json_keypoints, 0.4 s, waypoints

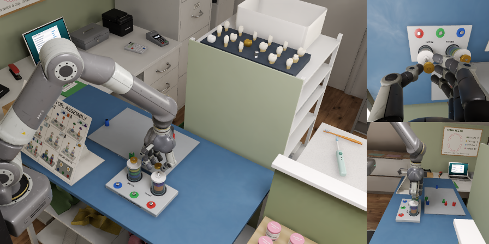R 474 -319 166, 1 6 -100, 22 97 6, 26, tips 0 -23 175, 30 19 177, 0 26 179, -30 19 177. Base. Camera -502 -842 1274, 71 31 -63, 44 -90 4
{"arm": {"points": [472.3, -326.5, 285.8, 468.6, -341.6, 164.6, 478.5, -297.1, 167.4], "thumb": [0.0, -22.7, 175.3], "index": [30.3, 19.2, 176.9], "middle": [0.0, 26.3, 178.5], "ring": [-30.3, 19.5, 176.9]}, "base": [0.0, 0.0, 0.000]}

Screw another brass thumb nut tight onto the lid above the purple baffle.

{"arm": {"points": [468.2, -330.0, 275.1, 467.2, -337.6, 154.4, 471.7, -306.9, 156.4], "thumb": [0.0, -18.2, 173.2], "index": [30.3, 18.2, 176.9], "middle": [0.0, 17.3, 176.5], "ring": [-30.3, 18.5, 176.9]}}
